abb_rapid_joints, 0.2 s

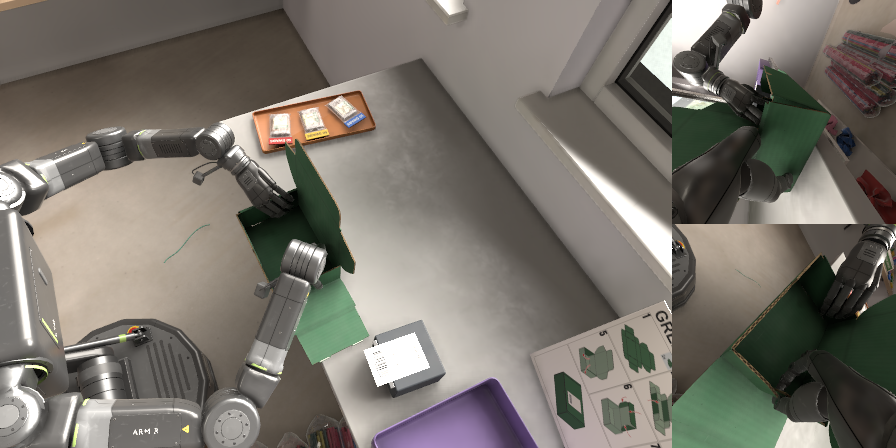R joints 85 22 -60 75 70 -84 -52, 631 -103 791, 28 -33 -90, 1 94 -34, 39, tips 20 44 124, 22 57 122, -1 141 112, -16 133 108, -28 100 105. L joints 61 39 -42 94 81 -56 -69, 620 132 786, 58 -14 -80, 4 99 -15, 8, tips 14 -42 123, 21 -66 124, 4 -63 124, -13 -63 121, -27 -66 109. Torso joints 147. Base. Camera 480 -508 1817, 21 45 -87, 92 -40 1
T_ROB_R: MoveAbsJ [84.7,22.4,-60.0,75.5,70.1,-84.2,-51.7], vmax, fine, tool0;
T_ROB_R: g_MoveTo 39.4;
T_ROB_R: Set_thumb [19.5,44.2,123.7];
T_ROB_R: Set_index [21.6,56.7,121.9];
T_ROB_R: Set_middle [-0.9,140.7,112.3];
T_ROB_R: Set_ring [-15.5,133.4,108.1];
T_ROB_R: Set_little [-28.1,100.2,104.6];
T_ROB_L: MoveAbsJ [61.3,39.3,-41.7,94.0,81.1,-56.0,-69.4], vmax, fine, tool0;
T_ROB_L: g_MoveTo 7.6;
T_ROB_L: Set_thumb [13.7,-42.1,123.4];
T_ROB_L: Set_index [20.8,-66.1,124.5];
T_ROB_L: Set_middle [4.3,-63.4,124.2];
T_ROB_L: Set_ring [-12.7,-63.4,120.6];
T_ROB_L: Set_little [-26.8,-66.2,109.2];
Set_torso [146.7];
Set_base [0.0,0.0,0.0];

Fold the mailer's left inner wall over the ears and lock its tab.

T_ROB_R: MoveAbsJ [85.0,21.5,-61.5,74.2,69.0,-85.2,-51.9], vmax, fine, tool0;
T_ROB_R: g_MoveTo 24.3;
T_ROB_R: Set_thumb [19.6,65.3,113.6];
T_ROB_R: Set_index [20.8,45.1,117.1];
T_ROB_R: Set_middle [3.9,133.6,117.7];
T_ROB_R: Set_ring [-15.5,133.6,108.0];
T_ROB_R: Set_little [-28.2,100.3,104.6];
T_ROB_L: MoveAbsJ [60.8,39.0,-42.2,93.4,80.7,-55.6,-70.0], vmax, fine, tool0;
T_ROB_L: g_MoveTo 0.1;
T_ROB_L: Set_thumb [17.4,-48.6,121.4];
T_ROB_L: Set_index [20.7,-64.1,123.9];
T_ROB_L: Set_middle [4.3,-64.4,125.2];
T_ROB_L: Set_ring [-12.9,-61.7,120.7];
T_ROB_L: Set_little [-27.8,-66.5,109.2];
Set_torso [145.7];
